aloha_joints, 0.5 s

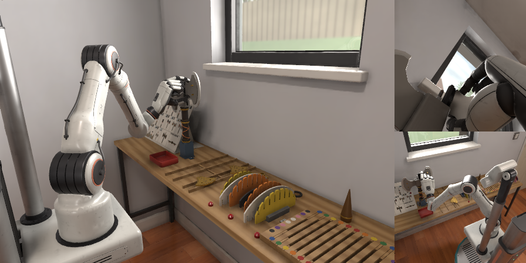R joints -49 32 110 87 -127 14, 647 375 355, 99 -11 2, -2 0 100, 31, tips 20 31 176, 21 103 178, 9 64 89, -14 61 79, -31 59 73. Torso joints 369. Base. Camera -50 -785 555, 51 81 -29, 84 -55 -4
[-0.855, 0.553, 1.917, 1.515, -2.222, 0.237, 0.23, 0.020, 0.031, 0.176, 0.021, 0.103, 0.178, 0.009, 0.064, 0.089, -0.014, 0.061, 0.079, -0.031, 0.059, 0.073, 0.369, 0.000, 0.000, 0.000]

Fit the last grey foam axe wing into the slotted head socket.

[-0.855, 0.570, 1.917, 1.531, -2.242, 0.262, 0.12, 0.023, 0.063, 0.168, 0.026, 0.068, 0.167, 0.009, 0.064, 0.089, -0.015, 0.061, 0.079, -0.030, 0.059, 0.073, 0.369, 0.000, 0.000, 0.000]
